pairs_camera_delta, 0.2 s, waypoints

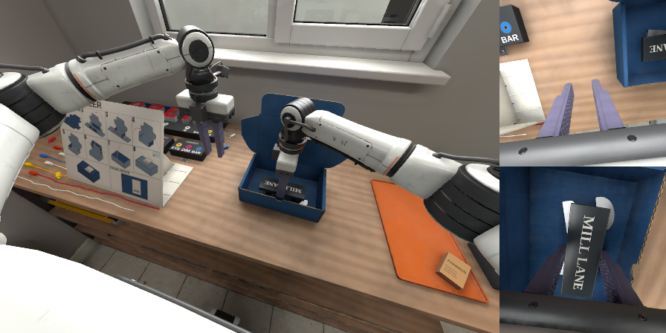R 108 66 570, 0 70 71, -32 67 -67, 54. L -105 -47 515, 0 70 71, 95 23 -22, 30. Base. Camera 1276, 0 -70 -71

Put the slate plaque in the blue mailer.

R: position x=+0 y=+10 z=+10 rotation rx=+0.2 ry=-0.1 rz=+0.0 grip=+12 | L: position x=+0 y=-1 z=-1 rotation rx=+0.0 ry=-0.1 rz=+0.1 | base forward=+0 left=+0 turn_left=+0.0
